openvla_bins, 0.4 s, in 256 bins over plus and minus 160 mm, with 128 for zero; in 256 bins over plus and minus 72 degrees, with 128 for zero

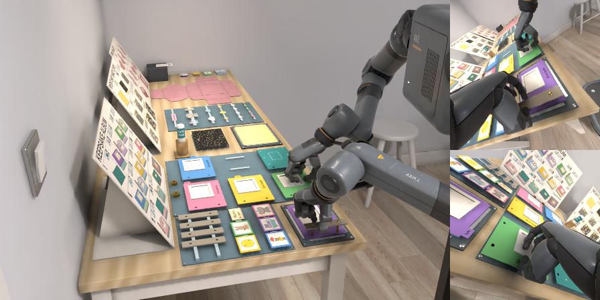R 227 93 1309, 0 90 43, -100 0 0, 3, tips 17 32 107, 25 61 109, 6 44 75, -13 40 66. L 215 183 1057, 4 91 42, 37 37 -85, 7, tips 17 -30 109, 25 -61 110, 6 -45 64, -14 -43 57. Base. Camera 649, -3 -91 -42

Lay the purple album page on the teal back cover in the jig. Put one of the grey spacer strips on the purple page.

128 128 128 128 128 128 0 128 132 127 128 122 128 128 128 128 128 128 128 128 142 135 128 128 128 0 128 128 128 128 128 128 128 128 128 128 128 128 128 128 128
